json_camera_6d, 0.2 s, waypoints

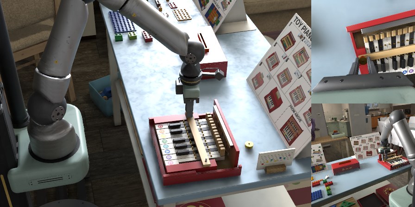R 107 23 1547, 1 78 62, 3 62 -78, 23. Base. Camera 1059, -1 -78 -63
{"arm": {"position": [0.107, 0.023, 1.547], "rotation": [0.999, -0.026, 0.023, 0.034, 0.621, -0.783], "gripper": 0.023}, "base": [0.000, 0.000, 0.000]}

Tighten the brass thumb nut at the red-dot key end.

{"arm": {"position": [0.108, 0.023, 1.547], "rotation": [1.000, -0.009, 0.003, 0.008, 0.622, -0.783], "gripper": 0.033}, "base": [0.000, 0.000, 0.000]}
